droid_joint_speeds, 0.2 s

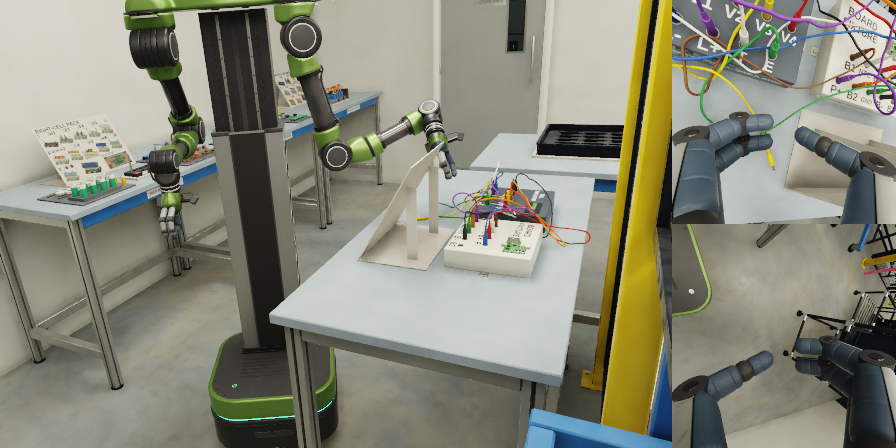R joints 0 -43 135 0 -99 -1, 257 -220 908, 55 1 -84, 84 0 55, 20, tips 0 -19 129, 12 18 130, -12 18 131. L joints 98 6 106 63 -108 81, 164 664 1002, 36 27 -89, 91 -33 27, 20, tips 0 19 130, 12 -18 130, -12 -18 131. Torso joints 715. Base. Camera 1785 285 1505, -93 0 -36, 3 100 -7

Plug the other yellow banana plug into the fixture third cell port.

[0.00, 0.00, 0.00, 0.00, 0.00, 0.00, 0.84, 0.000, 0.000, 0.000, 0.000, 0.000, 0.000, 0.000, 0.000, 0.000, -0.24, -0.15, 0.07, -0.74, 0.03, 0.75, 0.84, 0.000, 0.000, 0.000, 0.000, 0.000, 0.000, 0.000, 0.000, 0.000, 0.000, 0.000, 0.000, 0.00]
